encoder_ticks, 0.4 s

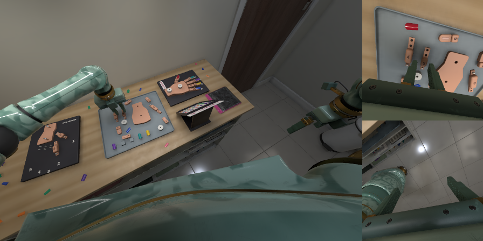R joints -47 56 57 124 115 -123 46, 237 -523 132, 0 0 -100, 0 -100 0, 110. L joints 69 35 -75 82 100 -103 -89, 529 213 46, 0 0 -100, 24 -97 0, 26. Torso joints 330. Base. Camera 134 -14 549, 48 -10 -87, -21 -98 0
1519,2682,2693,3453,3357,650,2574,110,2836,2446,1196,2986,3187,870,1039,26,330,0,0,2048

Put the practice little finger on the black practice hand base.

1519,2682,2693,3453,3357,651,2574,110,2830,2436,1197,2975,3175,880,1031,26,330,0,0,2048
